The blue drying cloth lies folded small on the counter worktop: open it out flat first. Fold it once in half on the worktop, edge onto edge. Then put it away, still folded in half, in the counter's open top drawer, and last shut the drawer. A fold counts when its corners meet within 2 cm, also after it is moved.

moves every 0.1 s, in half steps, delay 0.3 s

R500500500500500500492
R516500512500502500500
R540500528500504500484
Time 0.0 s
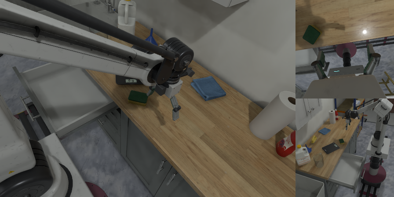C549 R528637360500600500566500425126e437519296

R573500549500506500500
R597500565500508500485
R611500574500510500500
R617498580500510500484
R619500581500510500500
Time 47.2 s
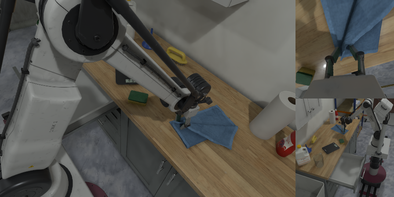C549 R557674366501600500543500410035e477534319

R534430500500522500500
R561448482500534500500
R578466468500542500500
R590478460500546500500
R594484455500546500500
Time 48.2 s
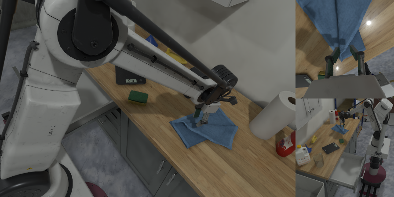C549 R575659361500600500511500401035e479533314

R596488454499548498500
R590488455500544500500
R577490462502538499500
R554492473501526497500
R531496485501516497500
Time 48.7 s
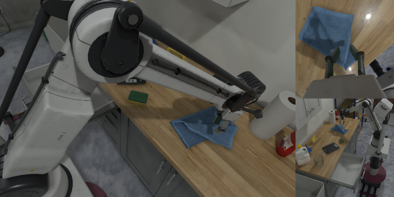C549 R594656352500600500479500402035e489539313

hold
hold
hold
hold
R502528495500504500500
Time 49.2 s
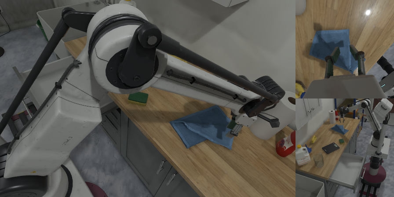C549 R604655347500600500462500408035e494542311

R505556488500508500503
R508582482500512500500
R510592481500514500500
R507582485
R504566491
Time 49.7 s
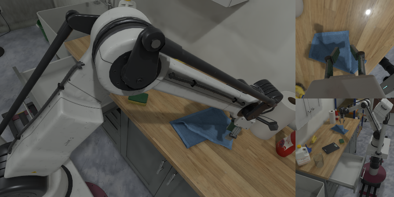C549 R605661346500600500459500409038e497545312

R502552495
R501542497
R499530498
R500518500
hold
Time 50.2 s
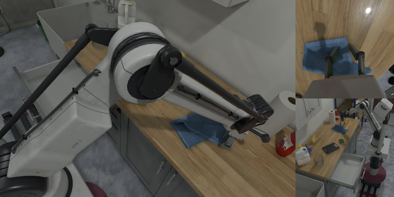C549 R606674344501600500455501411038e502549312

hold
R500502500498500501469
R500502500
hold
hold
hold
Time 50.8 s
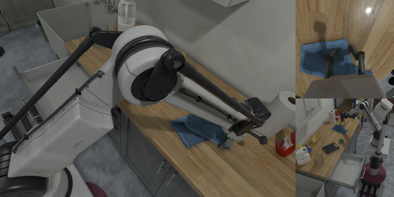C549 R606676344501600500455501411038e504551313

hold
hold
R500502500500500500497
R500502500500500500506
hold
hold
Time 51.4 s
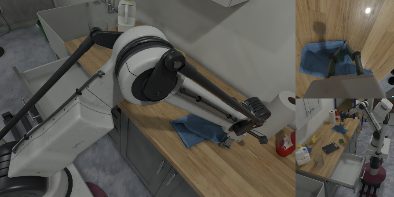C549 R606677344500600500455500411007e504551313

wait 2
R500486509500494500500
R500470521500488500500
R501448536500480500500
R502434545500476500500
R502432545500476500500
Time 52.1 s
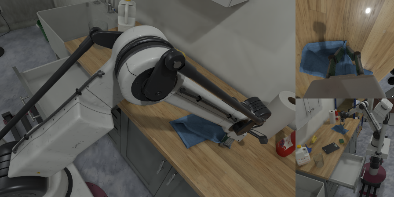C549 R606676344500600500456500410007e504551313

R501440538500478500500
R500460525
R499478514
R501492506
hold
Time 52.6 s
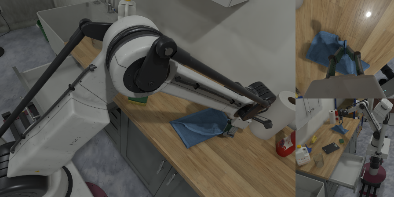C549 R606664352500600500469500405007e500548315

hold
hold
R500496516500490500500
R500490534500480500500
R502484554500470500500
R503480567500462500500
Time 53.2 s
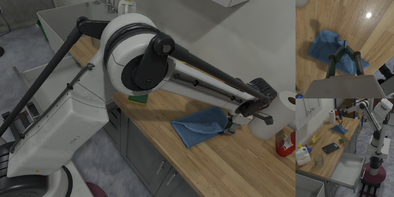C549 R606662353500600500471500404007e499547315

R503484576500458500500
R503490580502454499500
R501502581502454499500
R501512581502454499500
R503526580500454500500
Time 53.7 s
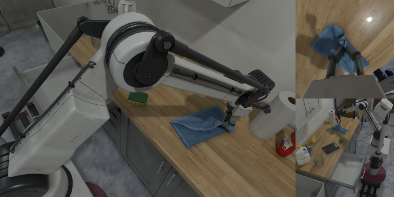C549 R606660364500600500492500400007e499549320

R502534579500454500500
R502542574500458500500
R501550568500462500500
R501556561500468500500
R501558552500472500516
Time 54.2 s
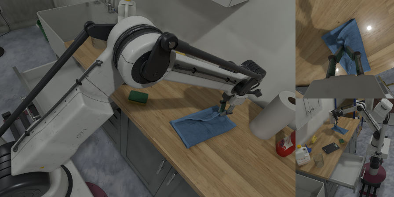C549 R606662378500600500520500402007e501554326

R500542537500480500500
R500524521500488500534
R499508510
R498498508
R495480512
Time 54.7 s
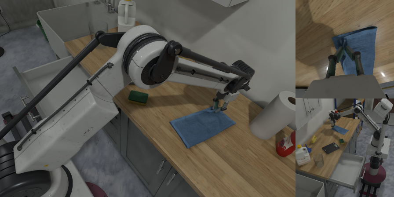C549 R606673390500600500542499409007e506562334

R494458515500502500500
R495436512500506500500
R497426506500514500500
R502438499500526500500
R503456494502536499500
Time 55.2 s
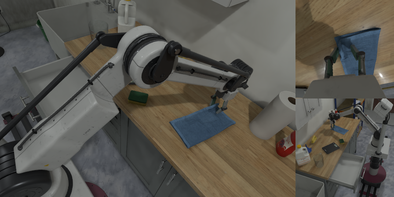C549 R606671392500600500543500410041e505561334

R506472490502544499500
R507480487500548500500
R510484485500548500500
R511484483500548500500
R512486480500550500500
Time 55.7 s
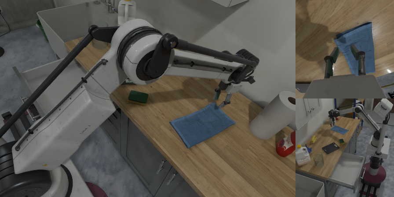C549 R606660392500600500527500404041e502557332

R512486480500550500500
R512488480500550500500
R511486478500548500500
R511486478500548500500
R511486478500548500500
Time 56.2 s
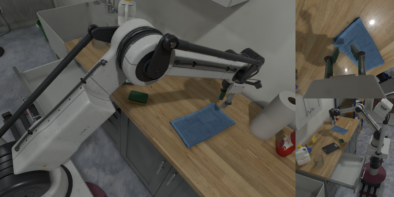C549 R608657389500600500494500400041e502556331

R512486480500548500500
R512486480500548500500
R512488480500546500500
R510490481500542500500
R508494486500530500500
